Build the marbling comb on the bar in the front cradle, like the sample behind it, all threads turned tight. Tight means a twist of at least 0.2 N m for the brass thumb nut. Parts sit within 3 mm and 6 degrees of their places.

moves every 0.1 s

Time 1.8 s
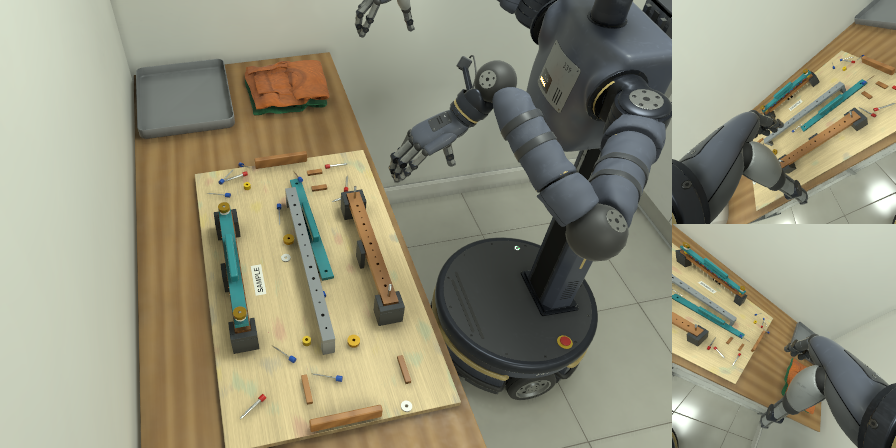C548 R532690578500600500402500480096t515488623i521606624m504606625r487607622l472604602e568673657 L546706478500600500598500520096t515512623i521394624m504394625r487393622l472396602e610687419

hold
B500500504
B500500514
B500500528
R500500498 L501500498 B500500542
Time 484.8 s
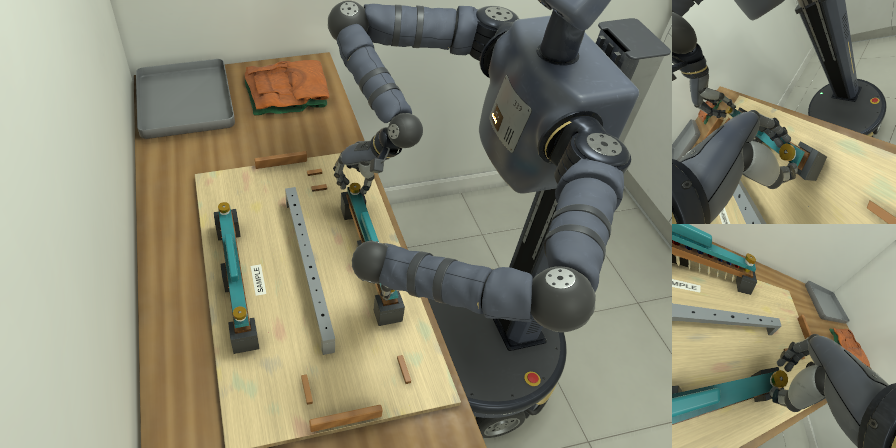C548 R514754512500600499410500545033t515523625i524571626m506571625r490541566l479539559e509683572 L532754440500600500477500403033t515477624i524429625m507429625r490460566l479461560e588683382

L501500500500447501500
L500500501500453501500
L500500501500459500500e529495493
L500500501500462500500
L501500501501464500500
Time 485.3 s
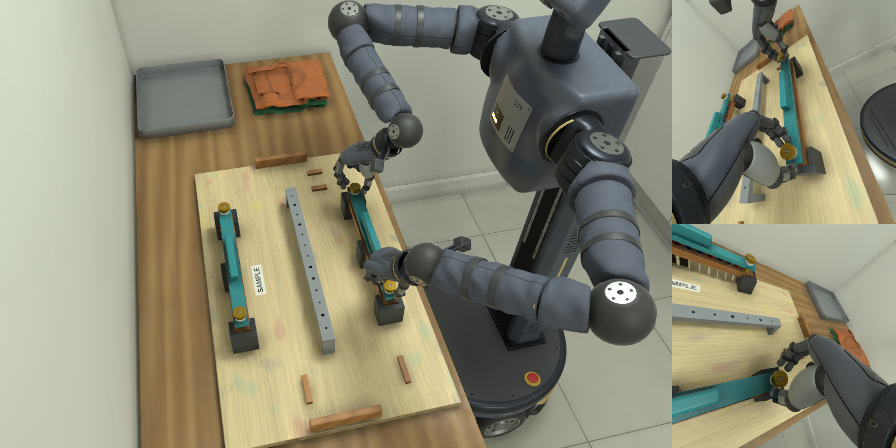C548 R514754512500600500410500545033t515523625i524571626m506571625r490541566l479539559e509683572 L532754440500600499557499418033t515477624i524429625m507429625r490460566l479461560e606682377

L501499501501471500500
L500499501500485501500
hold
L500501500500499500500
hold
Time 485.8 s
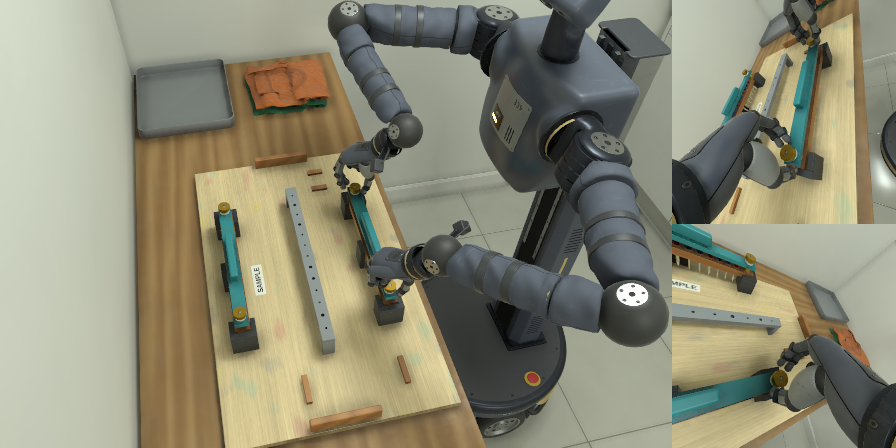C548 R514754512500600500410500545033t515523625i524571626m506571625r490541566l479539559e509683572 L532754440499600500577500436033t515477624i524429625m507429625r490460566l479461560e609682376

hold
Rt500504500i500496500m500497500 L500500501500492500500t500498500i500502500m500503500
Rt500506500i500494500m500495500 L499500501500485500500t500496500i500505500m500505500
Rt500506500i500493500m500495500 L499500501500488500500t500496500m500505500
Rt500501500m500495500 Lt500496500i500505500m500506500
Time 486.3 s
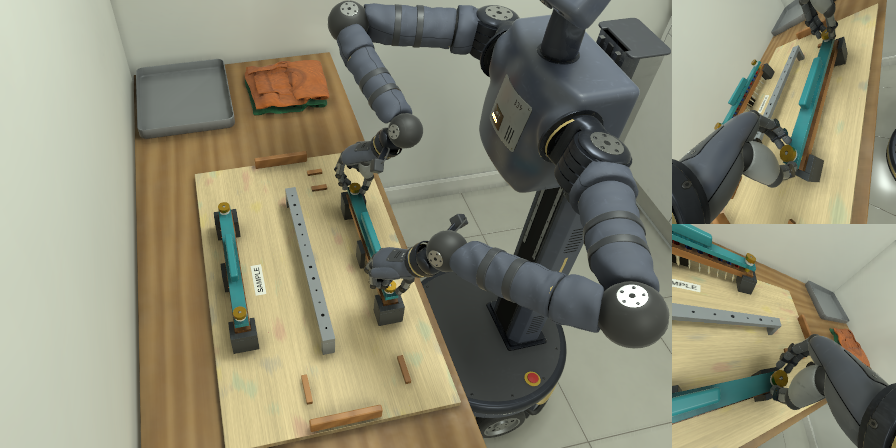C548 R514754512500600500410500545025t515526625i524566626m506567625r490541566l479539559e509683572 L532754440500600500585500448026t515474624i524433625m507434625r490460566l479461560e609683376

R499500500t500508498i499497499m500498499r500500499 Lt500496500i500505500m500506500
Rt501515496i499495498m500496498r500500497l500500497 Lt500501500i500505500m500506500
Rt502519494i499493497m500495497l501500497 Li500505500m500501499
Rt501515495i500495498m500496498r500500497 Lt500493499i499503499m499504498
Rt501516495r500500497l501501498 Lt501480495i499507498m499509496r500499498l501499498
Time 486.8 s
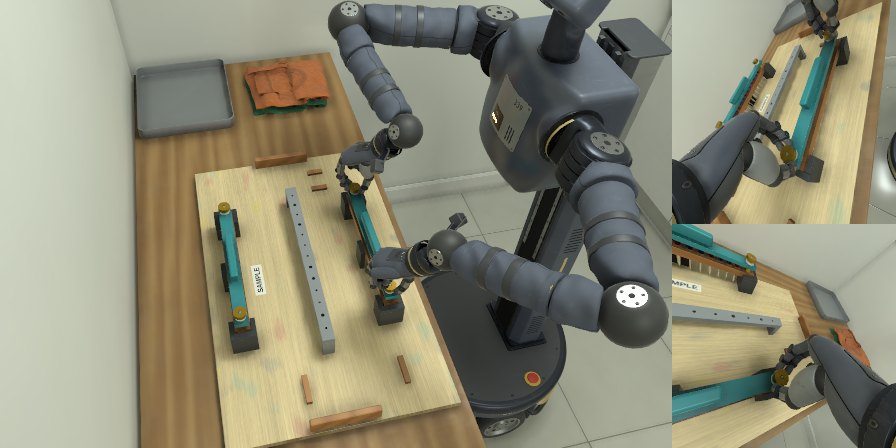C548 R515754512500600499410501544019t515529624i523562625m506563624r490541563l479539557e509683572 L531754440499600500586500449022t515474624i524438626m507437625r490460566l479461560e609683376

Rt501517495i499494498m500495498l500500498 L501501500500501500500t502472491i498512495m499514494r500500497
Rt501519494i498493498m500494498r500500497l500500498 L500500500500509500500t502479493i498511496m499512495r500500497l501500497
Rr500500497l500500498 L500500500500516500500t502479493i498512496m499513495r500500497l501500497
Rt502520494i499491498m499492498l500501498 L500500500500520500500t501479493r500500497
Rr499501497l500501498 L500500500500521500500i498513496m500512495r500500497l500500498
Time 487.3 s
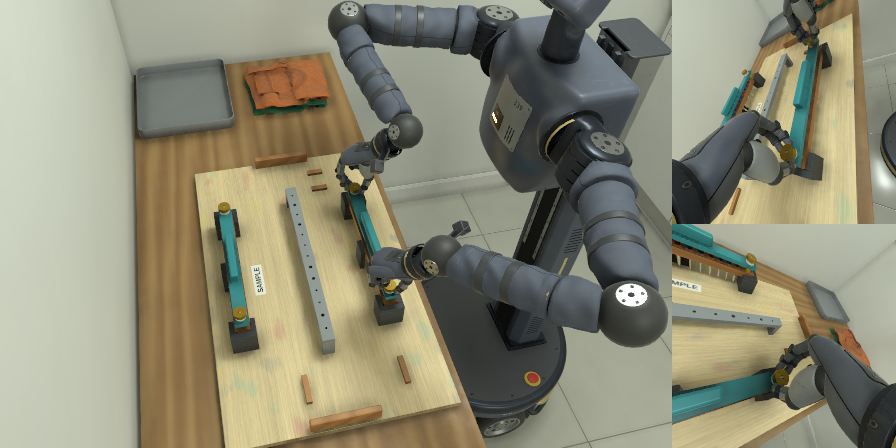C548 R515754512500600500410501544019t515529624i523562625m506563624r491540559l479540553e509683572 L532754440499600500574500433018t517471624i524437626m505439625r490460562l479461556e608682376

Rt502519495i499492498m500493498l500501498 L500500500500521500500t499477492i498514495r500500497l500500498
Rt502517495i499494498m500495498 L501500501500521500500t499474490i498516494m500512494l500500498
Rt501514496i499496499m500497499r500501499l500501499 L501500501500521500500t499471489i497518493m500512494r500499497l500499498
Rt501512497i500498499m500498499r500501499l500501499 L501500501500520499500l500499498
Rt501510497m500499499 L502500501500513499500i497519493m500510495
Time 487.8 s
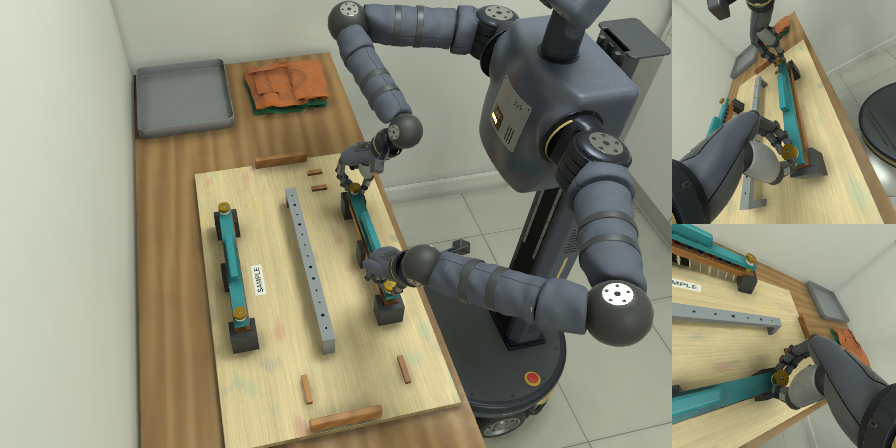C548 R514754512500600500410500544019t515528624i523561625m506563624r490542557l478542551e509683572 L531754440500600500545501411016t519470624i522436626m505443624r491459558l479460552e603683377

Rt501509498i500499500r500501499 L502500501t496471488r499499499l500499499
hold
Rt501512497i499498499
L500500500500500500500t494472488r500499499l500499499
Rm500498499
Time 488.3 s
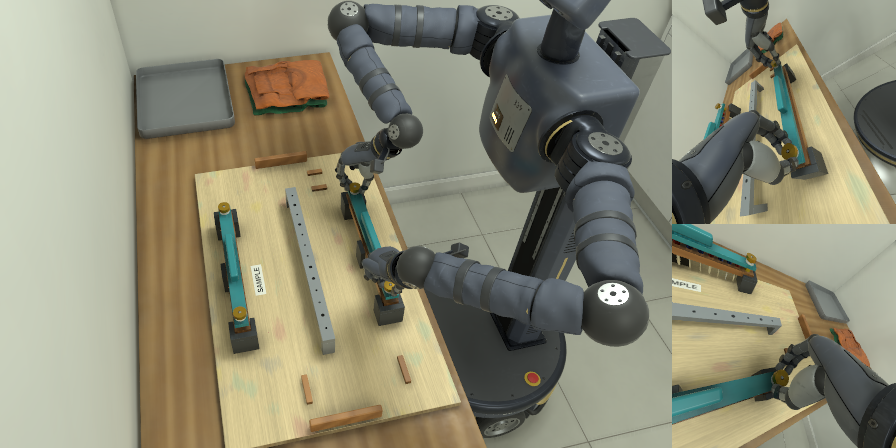C548 R514754512500600500410501544020t515528624i523562625m506564624r490543556l478542551e509683572 L531754440500600501542501409015t520470624i522436626m505443624r490458556l478458551e603683377

Rt502512497
Lt493472488i499520492m500509496r500499499
L500500500500500500500
Lt492472488
hold
hold
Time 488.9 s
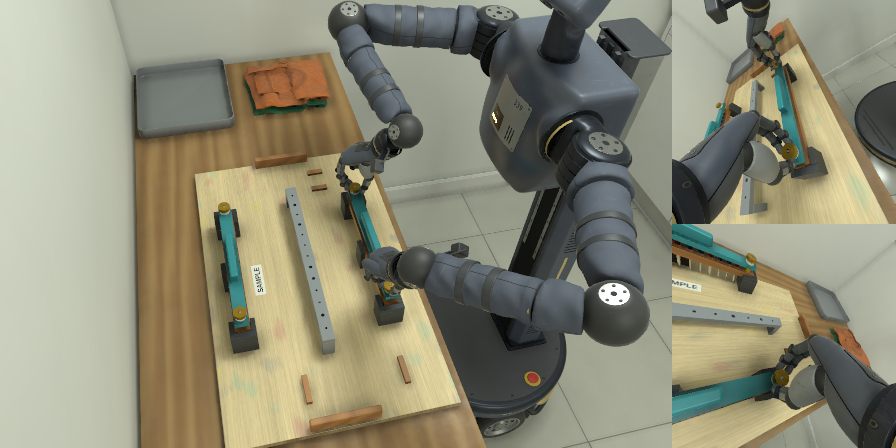C548 R515754512500600500410501544020t515528624i523562625m506564624r490543556l478542551e509683572 L531754440500600501543501410016t515470624i524436626m505442625r490457555l478458551e603683377

Lt498474490i498519493
Rt502515496i500495499m500495499 Lt498487496i499509497m500504498
Rt502516495 Lt501500500i499500500m500499500
Rt502517495i499494498m500494498 Lt500502500i499498500m500498500
Rt502516495m500495498 Lt500503500i500497500m500498500
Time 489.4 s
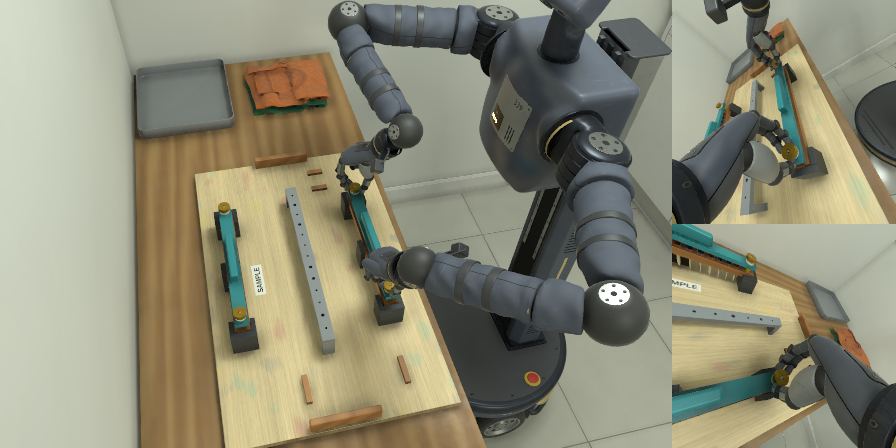C548 R515754512500600500410501544019t515529624i524562625m506563624r490543556l478542551e509683572 L531754440500600501542501409018t516471624i524434626m505441625r490457555l478458551e603683377

Rt502514496i499495499 Lt499503500i500497500m500497500
Ri500496499m500496498 Lt499506500i500494500m500489500r500502502l500501502
Rt502513497m500496499 Lt499505500i500496500m500488500r500501503l500501503
Ri499496499 Lt500503500i500498499m501491500r500502507l501502506
Rt501512497m500496499 Lm501498500r500501506l500501504
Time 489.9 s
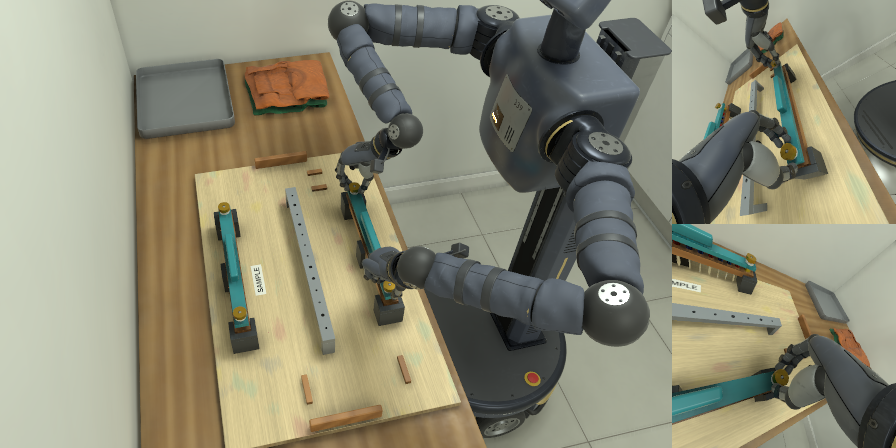C548 R514754512500600500410500544019t515529624i524562625m506564625r490543556l478542551e509683572 L531754440500600501542501409034t515477624i524428626m506428625r490459559l478459554e603683377

Rt501511497 Li500501500r500501503
Ri499496499m500497499 Lr500500502l500500502
Rt501510498i500497499 Lr500500502
Rt501509498
Lr500500502l501500501
Ri499498499m500498499 Lr500500502
Rt501509498 Ll500500501
Rt501508498
Rt500504499i500499500m500499500 Ll500501501
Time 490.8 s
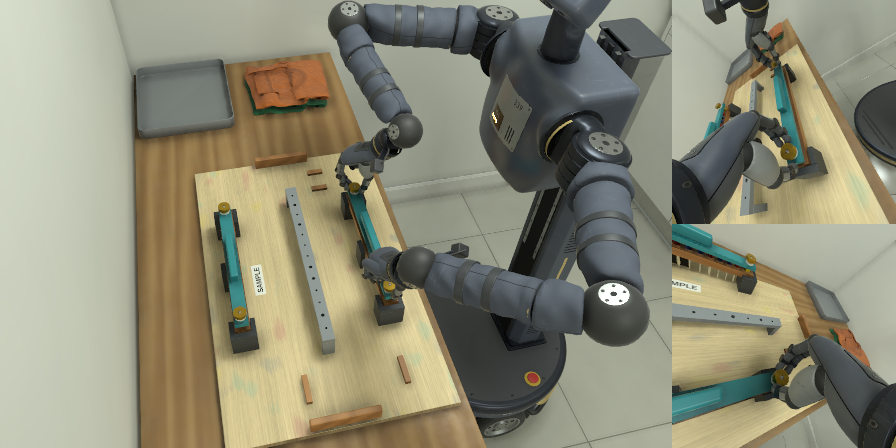C548 R514754512500600500410500545020t515528624i523562625m506564625r490543556l478542551e509683572 L531754440500600501542501409033t515477624i524429625m506429625r490460566l478460559e603683377

Rt500499500i501500500m500500501
Rt500498500i500501500m500502500
Rt500498500i500503500m500503500
Rt500497500i500505500m500505500
Rt500496500i500506500m500505500r500499502l500499502
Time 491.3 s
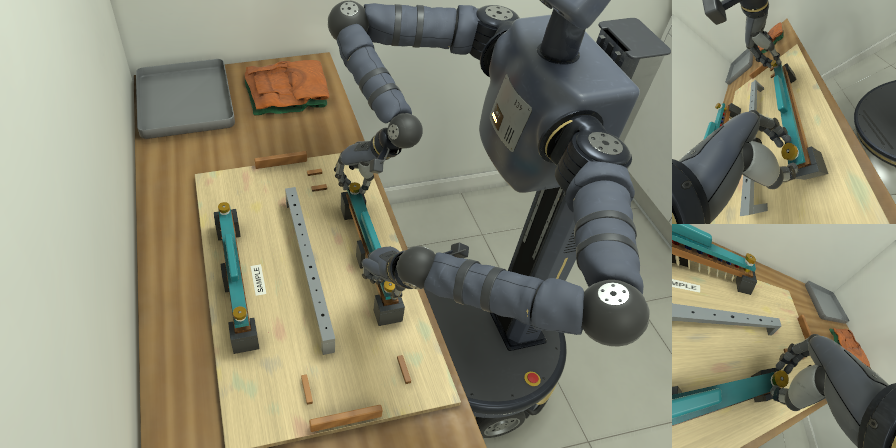C548 R514754512500600500410500545025t515525625i524564625m506566625r490543556l478542551e509683572 L531754440500600501542501409033t515477624i524429625m506429625r490460566l478461559e603683377

Ri500505500r500499504l500499503
Rt500499499m500502500r500497505l501498506
Rr500499506l500499504
Rt500501500r500500504l500500503
Rr500501503l500500502
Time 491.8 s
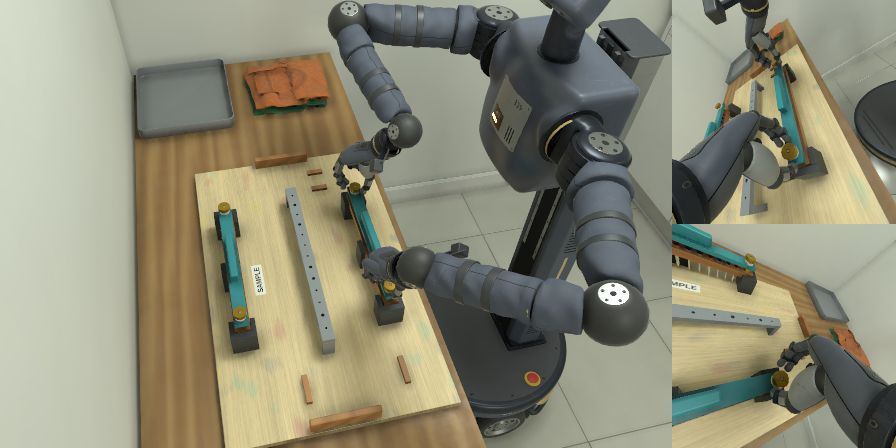C548 R514754512500600500410500545033t515523624i524570625m506570625r490540563l478540557e509683572 L531754440500600501542501409033t515477624i524429625m506429625r490460566l478461559e603683377

Rr500500502
Rr500500502
Rl501500501
R500499500500492500500r500500501
R500500500500479500500
R500500501500465500500l500499501e504487528
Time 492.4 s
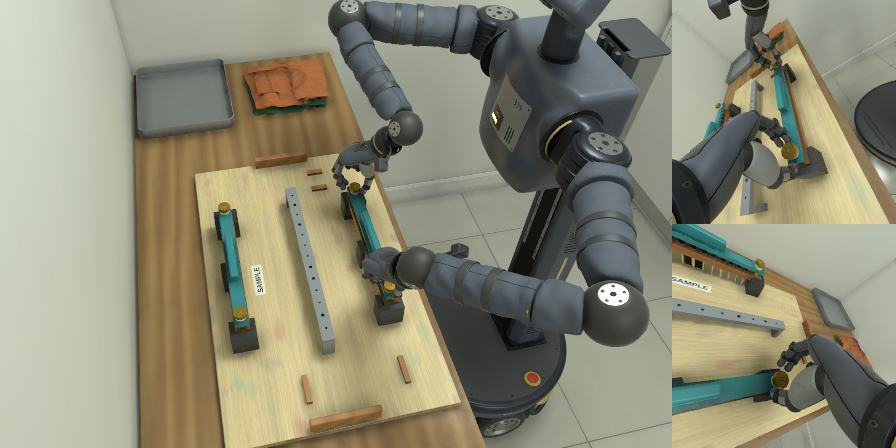C548 R514754512500600500405500531032t515523624i524570625m506570625r490541566l479540559e510682575 L531755440500600501542501409033t515477624i524429625m506429625r490460566l478461559e603683377

R501500501500454500500
R501499501499449500500e513484548
R501499501499447500500
R500499500499446500500e520486549
R500500500499446500500
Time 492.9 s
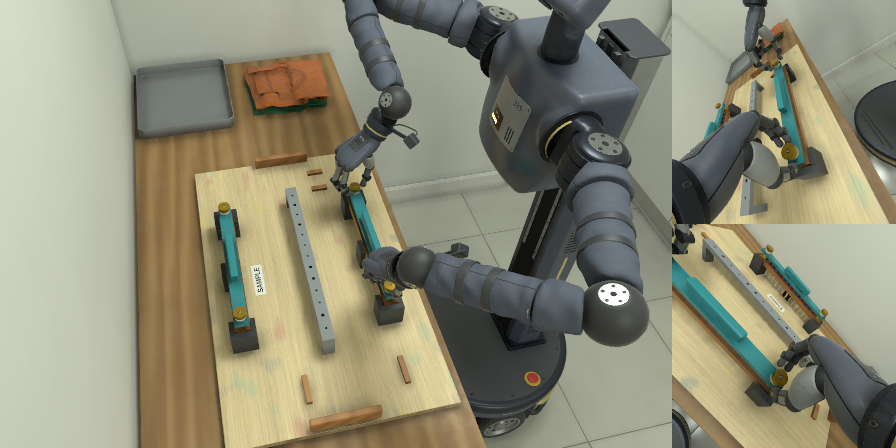C548 R515754512501600500418501443032t515523624i524570625m506570625r490541566l479539559e516674599 L531754440500600501542501409033t515477624i524429625m506429625r490460566l478461559e603683377

R500500500499450500500e516477523
R501500500499455500500
R500499499499460500500
R499498499499471500500
R497498500500483501500e502466473
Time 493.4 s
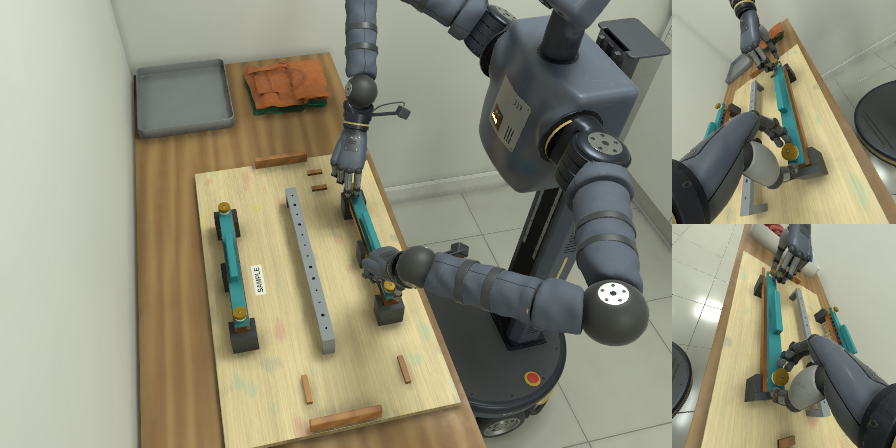C548 R515754512500600500477500403032t515523624i524570625m506570625r490541566l479539559e522655598 L531754440500600501542501409033t515477624i524429625m506429625r490460566l478461559e603683377

R498499501500489500500e500489489
R499500500500490500500
R500501501499490500500
R500500500500489500500
R500500500500489500500
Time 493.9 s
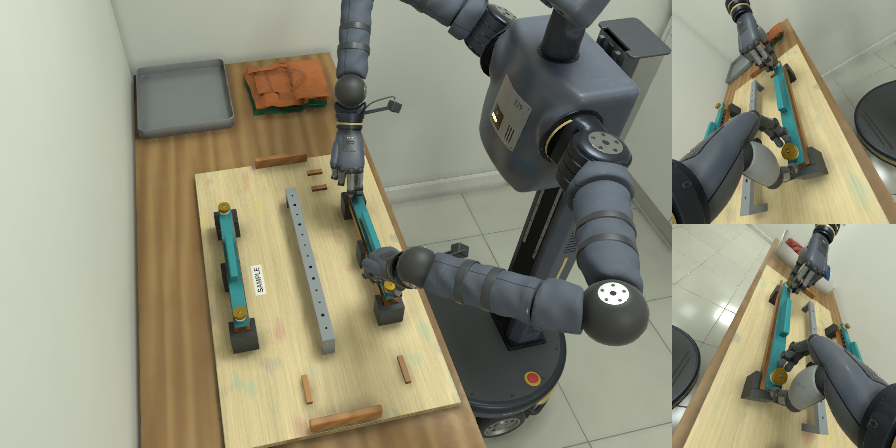C548 R514754512500600500500500400032t515523624i524570625m506570625r490541566l479539559e521660600 L531754440500600501542501409033t515477624i524429625m506429625r490460566l478461559e603683377

R500500500500489500500e499527515
R501500500500490500500
R500500500500489500500e499523509
R500500500500479500500e497537508
R500501501500465500500
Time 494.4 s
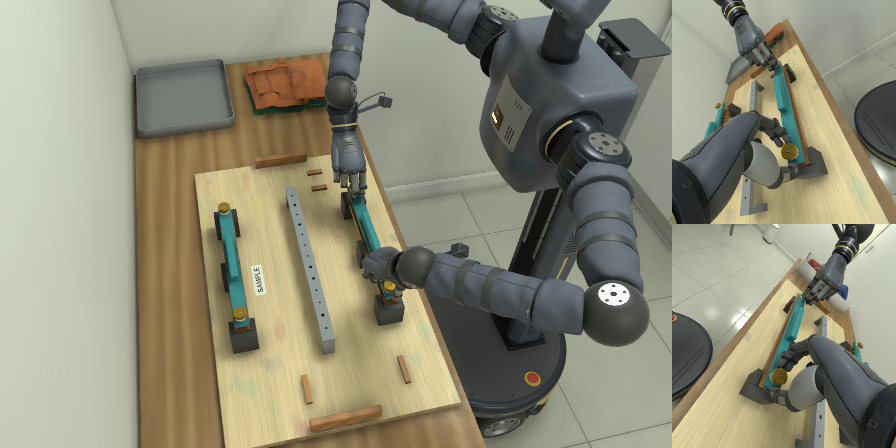C548 R514754512500600500526500403032t515523624i524570625m506570625r490541566l479539559e520675606 L531754440500600501542501409033t515477624i524429625m506429625r490460566l478461559e603683377

R499500501500459500500
R500499499500461500500
R501500499500471500500
R501500500500486500500
R500500501
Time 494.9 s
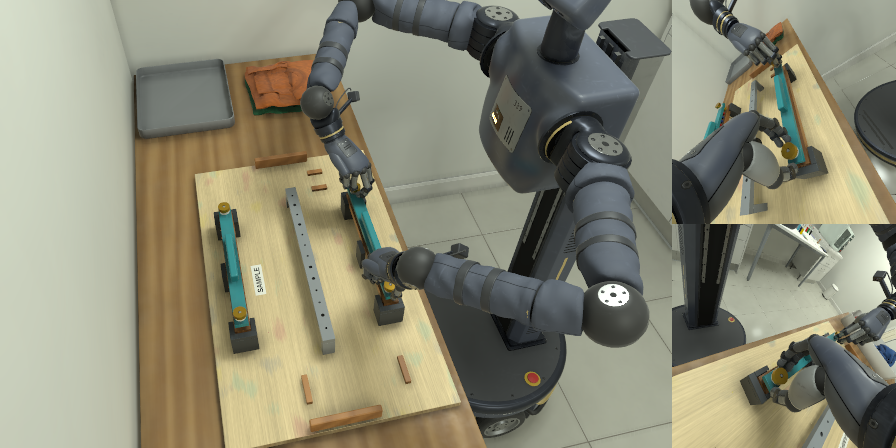C548 R514754512500600500573499432032t515523624i524570625m506570625r490541566l479539559e515684599 L531755440500600501542501409033t515477624i524429625m506429625r490460566l478461559e603683377

hold
hold
hold
R500500501t500504500i500498500m500497500 L502499501499503500500t500498500i500504500m500502500
R500500502t500505500i500497500m500496500 L503499503499505500500t500496500i500505500m500504500
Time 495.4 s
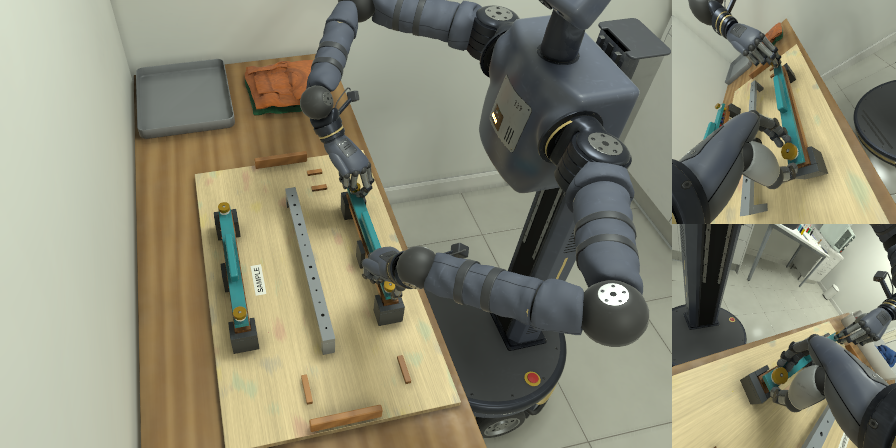C548 R514754512500600500573500432031t515524624i524570625m506570625r490541566l479539559e515684599 L531754440500600500540500409032t515477624i524430626m506429625r490460566l478461559e603683377

Rt500505500m500496500 L502499503499504500500i500505500
R500500501t500505500i500497500m500496500 L501500501500502500500t500496501i500504500m500504501
Rt500504500i500501500m500501500 Lt500497500i500503500m500504500
Rt500504500m500501500 Lt500496500
Rt500504500i500502500 Lt500491497i499506498m500504498r500500499l500500499
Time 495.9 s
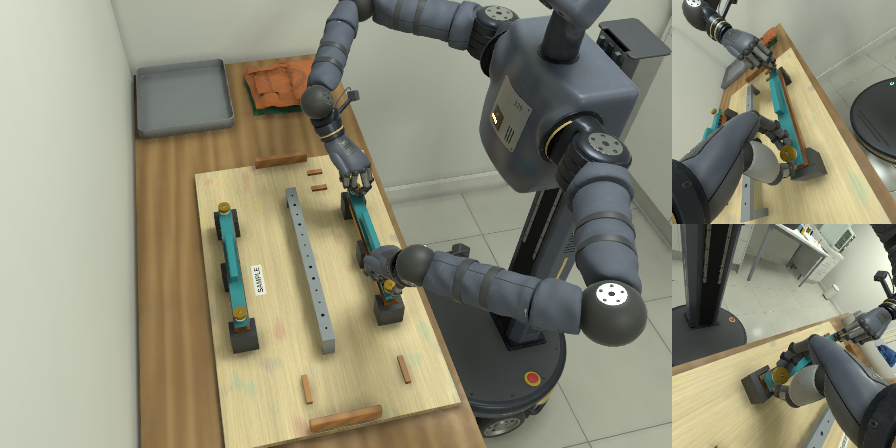C548 R514754513500600500573500432023t515530624i524568625m506568625r490541566l479539559e516684599 L532754441500600500537500407022t515473625i524435626m506435625r490460566l478461559e602683377

Rt500505500 Lt501487497i499508498m500505498r500500497l501500497
Rt501504499i500499500m500497499 Lt501489497i499507498
R501500500500501500500t501510496i499494499m500493498r500500498l500501498 L500499500t501488497r500500497l501499497
R501500500500508500500t501512495i499493498m500492497r500500497l501500497 Lt501489497r500500497l501499498
R500500500500516500500t501514495i499493498m500492497l501501497 Lt501490497r500500497l500500498
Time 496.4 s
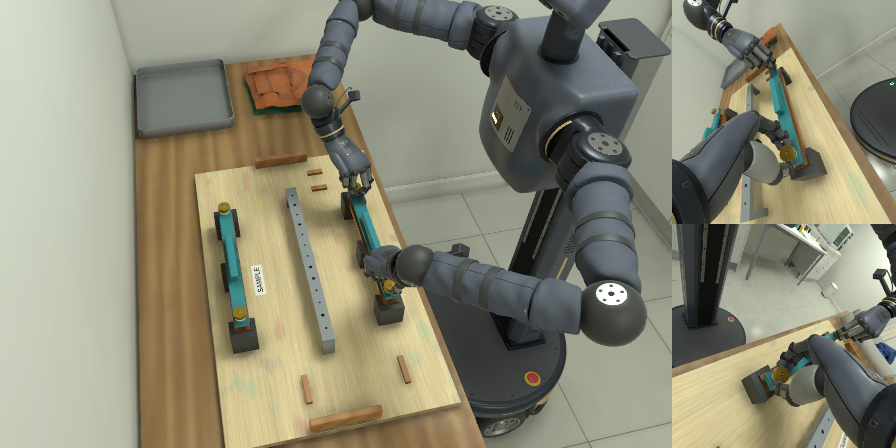C548 R514754513500600500572500431020t515533624i524568625m506567625r490541565l478539558e516684600 L532754441500600500537500407019t515471624i524437625m507436625r490460563l479460556e602683377

R500499500500520500500t502517494i499493498m500492497r500500497l501501498 Li499505499r500500497l500500498
R500499500500520500500t504520493i499492499m499490497r500500497l501500498e507491514 Lt501491498m499503499r500500497l500500498
R500499500499521500500t505523491i499491498m499489496l500500498 Ll500499498
R500499500499521501500t507525490i498490497m499487495r500500497l500500498 Lt501491498r500499498l500499498
R500499500500521501500t509528488i498489496m499486494l500500498 Lr500499498
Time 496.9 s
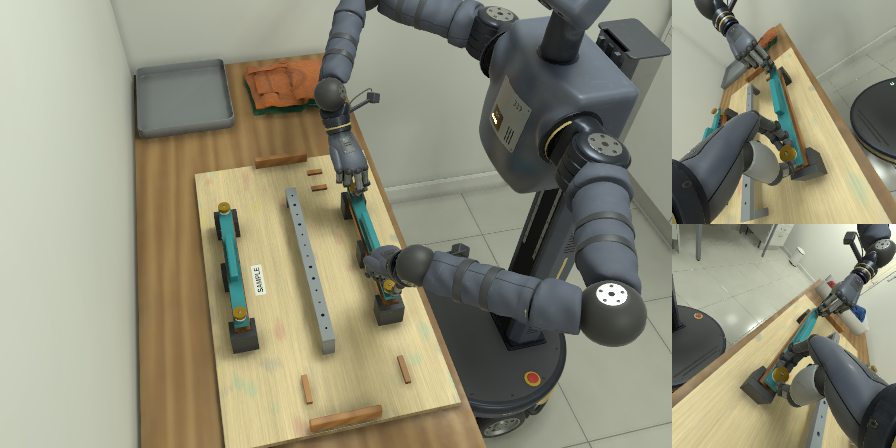C548 R514754513500600499539499408017t510534623i524566625m506567625r490540560l479540554e520681607 L532754441500600500537500407020t515471624i524437626m506436625r490460558l479460552e602684377

R500499499500519500500r500501497l500501498 Lt501492498l500499499
R500499499500512500500t512528488i498490497l500501498e502489502 Lt501493498i499504499m501502499r499499499l500499499
R500499500500505500500
Rt512527488i497488497r499501498l500501499 Lt501492498r499499499
Lt501491498r500498499
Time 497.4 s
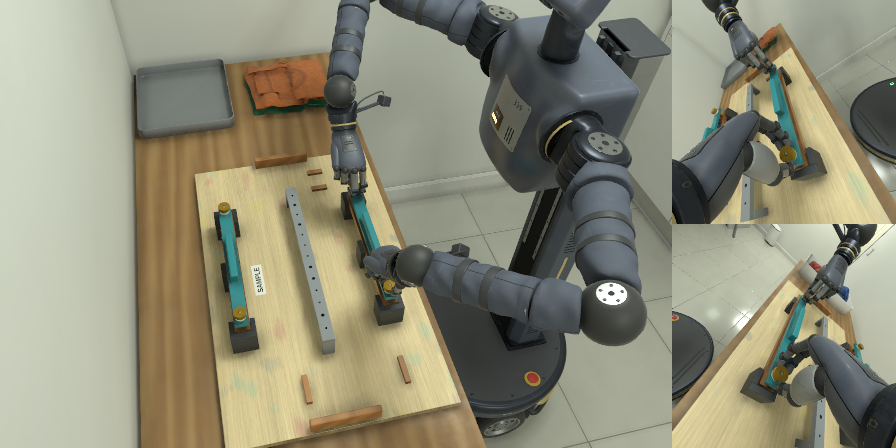C548 R514754513500600500522500402015t511536623i525567625m505564624r490542557l478541552e521677608 L532754441500600500537500407020t515472624i523438625m507436625r490458556l478458551e602683377

Lt501490497
Rt509519493i497490497m501492497r500501500
Rt502506498i499497499m500498499r501500500
Rt500499500i500501500m500501500 Lt502489497i500505498m499503499
Rt500498500i500502500m499502500r500499500 Lt502488497
Rt500498500i500503500m500504500 Lt502487497i499506498m500504499
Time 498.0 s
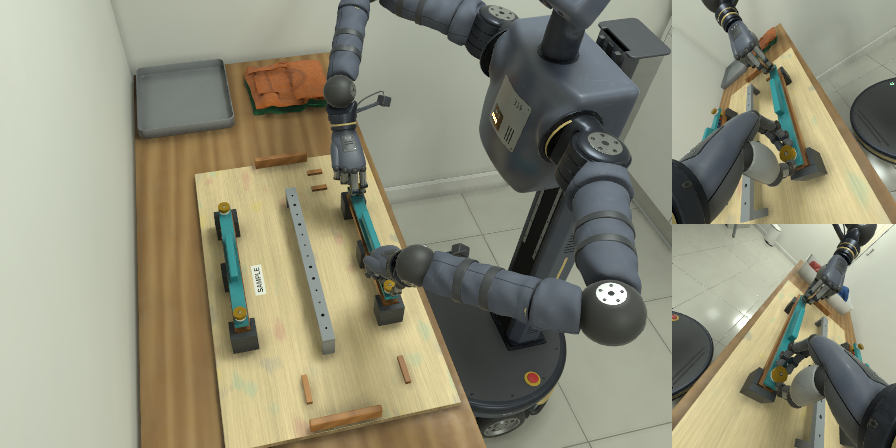C548 R514754513500600500522500402020t510532623i525569625m505566624r490541556l478542551e521677608 L532754441500600500537500407019t515471624i524438625m506436625r490457556l478458551e602683377

Rt501496500i500504500m500505500r499500501l500499501 Lt502486496i499507498m500505498
Rt503491500i499505500r500498503l500498504 Lt502486496m500506498
Rt504491501i499502501m501502501r500499506l500499503 Li499508498
Rt503494501i499498500l501498503 Lt502487497
Rt502498501i499497500r500500503l501499504 Lm500505499
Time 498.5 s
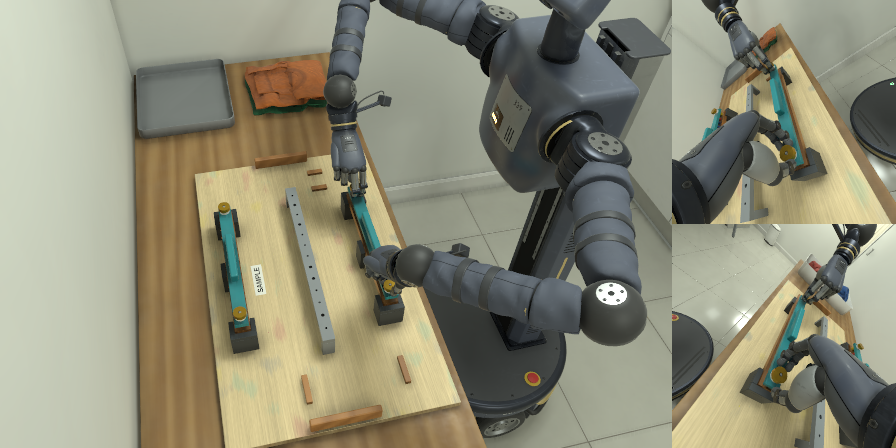C548 R514754513500600500522500402033t514523624i524572625m506571625r490540562l479539555e521677608 L532754441500600500537500407019t515471624i524438625m506437625r490457556l478458551e602683377

Rr500500502l501499504 Lt501488497i498507498m500504499
R500500500r500500502 Lt501489497i498506498
Rr500500502l500500502 Lt501491498i499505499m500503499
Rr500500502 Lt501493498m500502499
Rr500500502 Lt501494499i499504499
Lt501495499m500501500r500500501l500500501
Lt501495499i499503499r500501502l501501502
R500500500500499500500t501506500i500496500m500495500 Lt501495499
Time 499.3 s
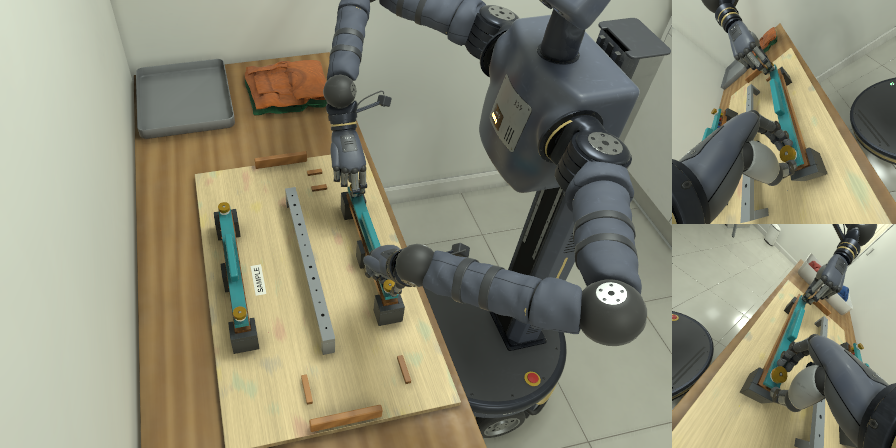C548 R514754513500600500522500402033t514523625i524571625m506571625r490540566l479539559e521677608 L532754441500600500537500407020t515472624i523437626m506436625r490457557l478459552e602683377

R501500500500496500500 Lt501496499r500501502l501501502
R502500500500493500500t500506500i500496500
Rt500505500i500501500m500495500 Lr500500502
R500500500t500504500m501500500 Ll500500501
Rt500501500i500499500m500499500 Lt501494499m500502499
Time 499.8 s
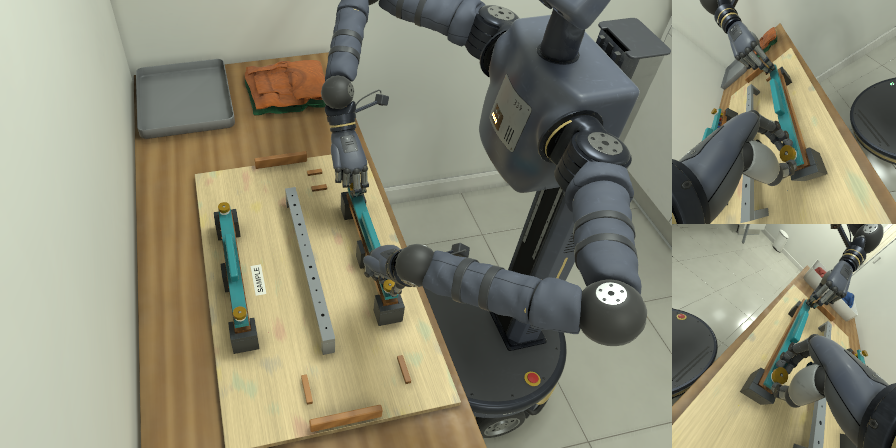C548 R515754513500600500528500404022t515530625i524568625m506566626r490540566l479539559e520678608 L532754441500600500537500407021t515472624i524437626m506436625r490458560l479460554e602683377

Rt501512496i499492498m500494497r500500498l500500499 Lr500500499
Rt502523491i498487497m499488495r500500497l501500497 Li500504499l500500499
Rt502525489i498487496m500487494
Rt501519493i499490497m500490496r500500497l501501497
R500500500500502500500r500500497l501500497
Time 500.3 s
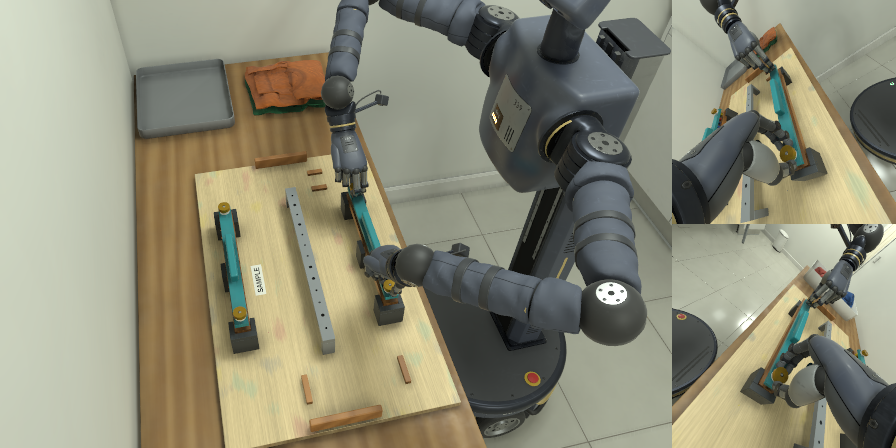C548 R515754513500600500528500404018t516532624i524566625m506565625r490540563l479539557e520678608 L532754441500600500537500407020t515472624i524438626m506436625r490458559l478460553e602683377

R500499500500509500500 Lt501495499
R501499500500516500500r500500497l500500498 Li499503499
R501500500500520500500e503480500 Lm500501500
R501499500500521500500r500501497l500501498e503485501 Lt501496499r500500501l501500501
R500499500500520500500e503496504
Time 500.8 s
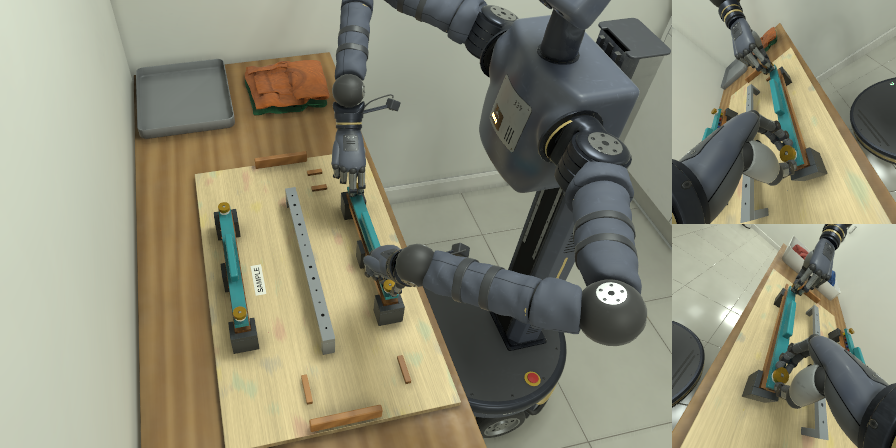C548 R515754513500600500501500400017t511532623i524565625m506565625r490540559l479540553e522673609 L532754441500600500537500407020t515472624i524437626m506436625r490458559l478460554e602683377

R499500500500521500500t507522492i498491497m500488495l500501498 Lt501495499
R499500500500521500500t510524491i497489497m499486495r499501499
R499499500500519500500t511527489i497488496m499485494r499501499l500501499 Li499504499m500502499
R500499500500512500500t511527489i497487496l500501499 Lt501494499r500500499
Rt511527489m500489495r500501499 Ll500500499
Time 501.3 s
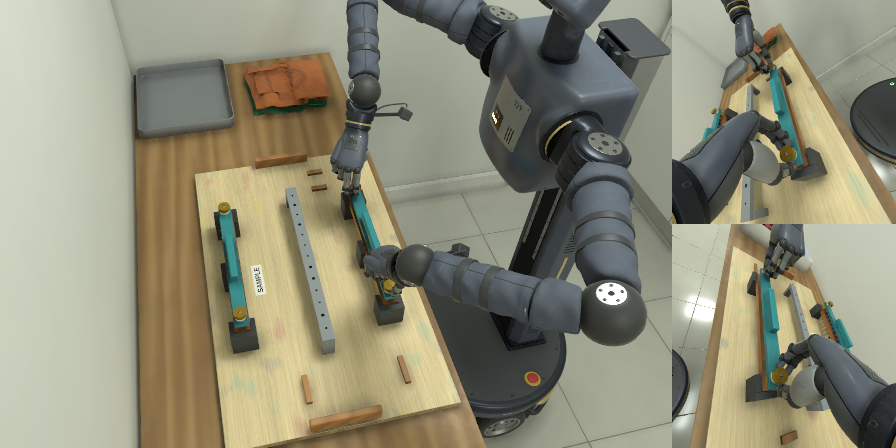C548 R515754513500600499469499405015t510533623i524564625m506563624r490541557l478541551e522676611 L532754441500600500537500407020t515472624i524438626m506436625r490458560l479460554e602683377

Rt512527489
hold
Rt509520493i498491497m499492496r500501500
Rt503506498i499497499m500497499r499500500 Lt501495499m500501500
Rt500499500i500501500m500501500r500499500 Li500503499
Rt500498500i500502500m500502500r500499500 Ll500500501
Rt501497500i500503500m500503500 Lt501496499r499500501
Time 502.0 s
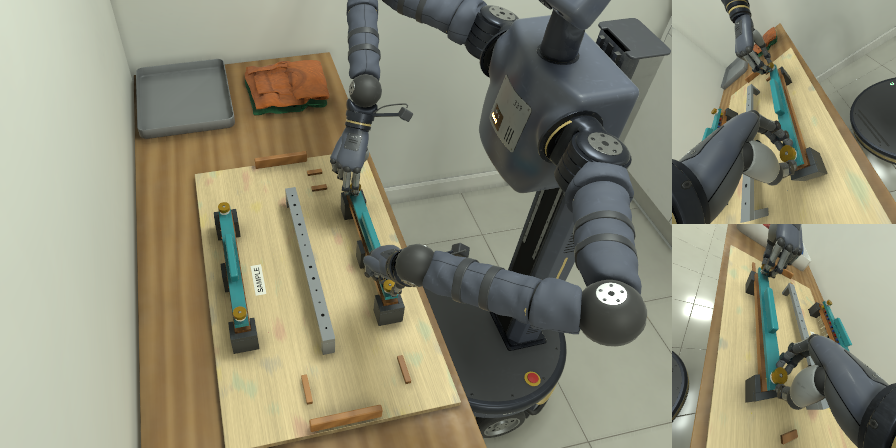C548 R515754513500600500469500405020t509531623i524566625m506565624r490541556l478541551e522676611 L532754441500600500537500407020t515472625i524437625m506436625r490458559l479460554e602683377

Rt501495500i500504500m500504500r500500501l500500501
R500500500t503492500i500506500m500505500r500500503l500499503 Lr500500501
Rt504494501i500503501m500504501r500499504 Lt501495499
Ri500500501r500499507l501498506
Rl500499504 Lt501494499m500502499r500500499
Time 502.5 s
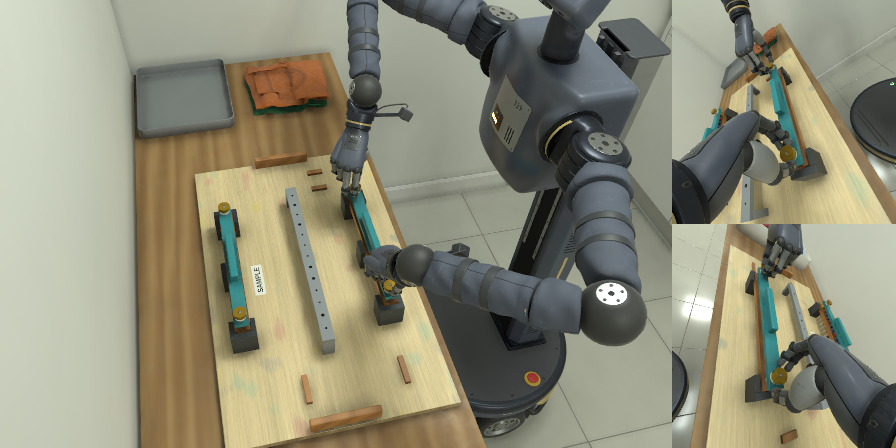C548 R515754513500600500468500405033t514523624i524571626m506571625r490540562l479540556e522676611 L532754441500600500537500407020t515472624i524438625m506436625r490458560l478460554e602683377

Rt501500500i500499500r500500504l500500503
Rt501500500r500500502l500500502 Ll501500499
Rr500500502 Li499504499
hold
Rl501500501
hold
Lt501496499i499503499m500501500
R500498500t500495500i500505500m500505500 Lt501497499i499502499
R500490500t500487500i500514500m500513500 Lt500499500i500501500m500501500
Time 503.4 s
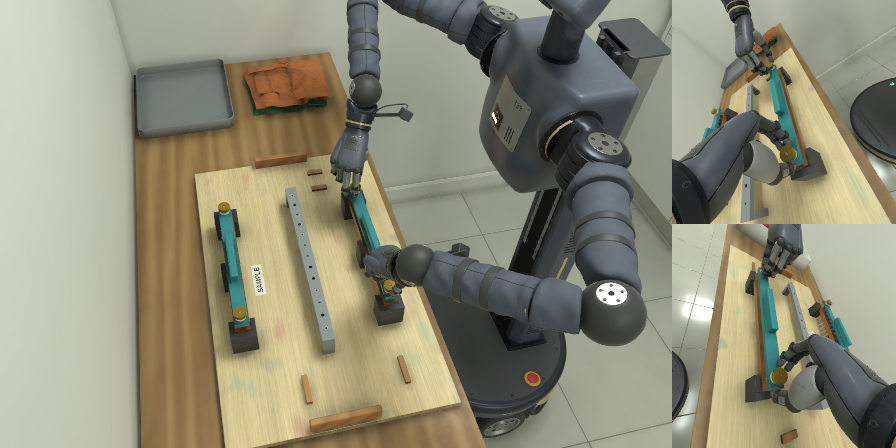C548 R515754513500600500468500405033t515523624i524570626m506571625r490540566l479539559e522676611 L532754441500600500537500407020t515472625i524437625m506436625r490458559l479460554e602683377

R500480502t500482500i500518500m500518500 Lt500501500i500499500m500499500
R499468508 Lt500502500i500498500m500498500
R497459515 Lt500503500i500496500m500496500
R493457523 Lt500504500i500494500m500495500
R490460528 L500498500t500512500i500486500m500488500r500501503l500501502
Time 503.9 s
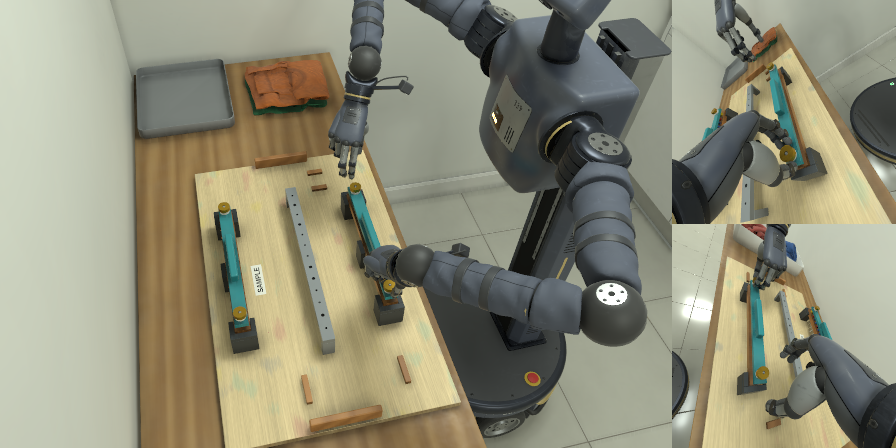C548 R514739517500600499468499405069t515505624i524589626m506589625r490540566l479539559e530667619 L532754441500600500537500407026t515475625i524434626m506433625r490458559l479460554e602683377

R487466530e527495528 L500490500t500519500i500480500m500481500r500501505l500500503
R488473527e522498521 L500480499t500518500i500481500m500482500l500500503
R493485516 L502468493r500500504l500500503
L503460485m500495500
L504458475l500500502
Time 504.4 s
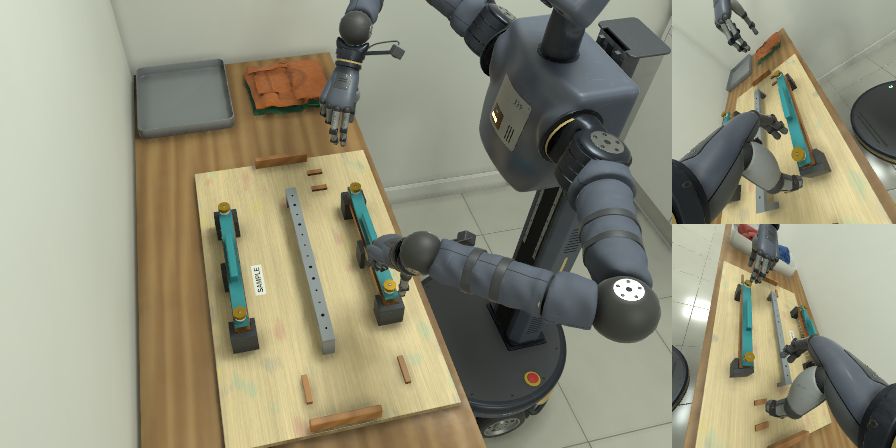C548 R508725529500600499468499405070t515504624i524589626m506589625r490540566l479539559e539667628 L532741438500600500537500407069t515495625i524411626m506411626r490459565l479460558e607681377

L503461469l500500501
L502466468
L500473471
L500485483l501501501
L500495494
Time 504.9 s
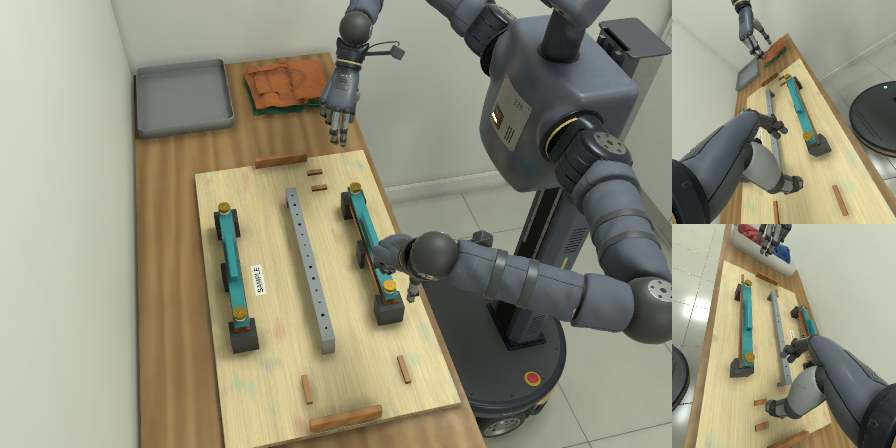C548 R509725529500600500468500405070t515504624i524589626m506589625r490540566l479539559e539667628 L534726423500600500537501407071t515496625i524411626m506411626r490459566l479461559e614680376

hold
hold
hold
hold
hold
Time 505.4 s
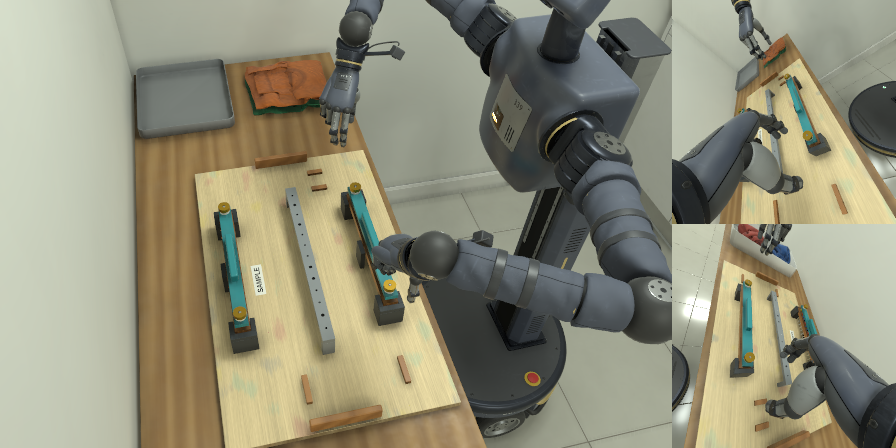C548 R508725529500600500468500405070t515504624i524589626m506589625r490540566l479539559e539667628 L534725423500600500537500407070t515496625i524411626m506411626r490459566l479461560e614680376

hold
hold
hold
hold
hold
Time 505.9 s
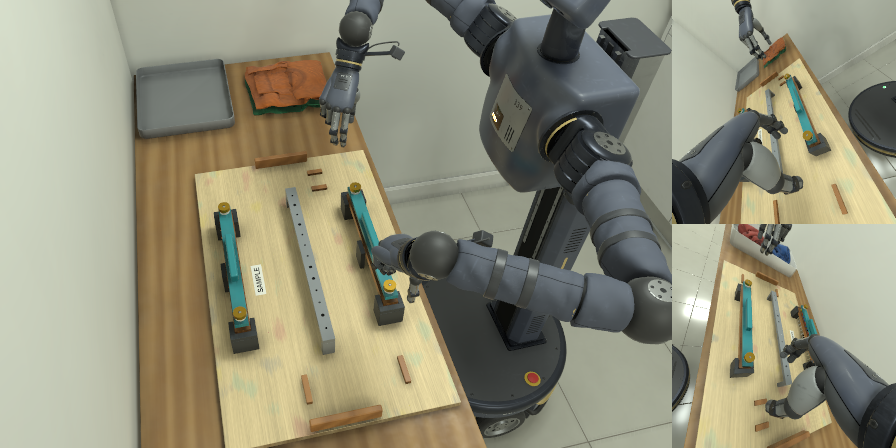C548 R508725529500600500468500405070t515504624i524589626m506589625r490540566l479539559e539667628 L534725423500600500537500407070t515496625i524411626m506411626r490459566l479461560e614680376

done
